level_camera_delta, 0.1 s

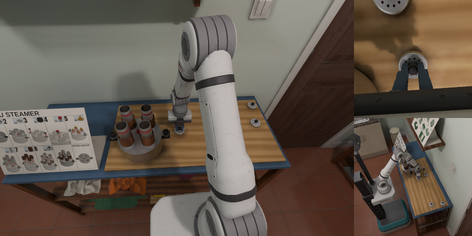R 14 709 524, 0 100 0, 100 0 5, 16. Base. Camera 752, 0 77 64, 100 0 0

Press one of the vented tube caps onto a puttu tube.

R500449500500500500484 B500500500
